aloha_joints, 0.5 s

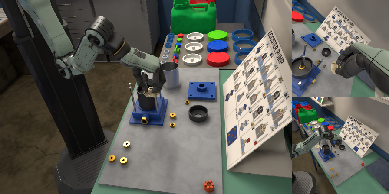R joints -18 17 116 23 -101 -28, 541 246 1041, 1 0 -100, 54 84 0, 13, tips 19 40 149, 31 72 150, 9 72 150, -13 50 73. Torso joints 730. Base. Camera 1186 -53 1548, -73 31 -61, 48 87 -13
[-0.312, 0.294, 2.025, 0.399, -1.769, -0.497, 0.11, 0.019, 0.040, 0.149, 0.031, 0.072, 0.150, 0.009, 0.072, 0.150, -0.013, 0.050, 0.073, 0.730, 0.000, 0.000, 0.000]

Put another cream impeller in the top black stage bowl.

[-0.503, 0.165, 2.305, 0.232, -1.857, -0.232, 0.00, 0.019, 0.044, 0.148, 0.030, 0.069, 0.150, 0.009, 0.070, 0.150, -0.013, 0.050, 0.073, 0.730, 0.000, 0.000, 0.000]
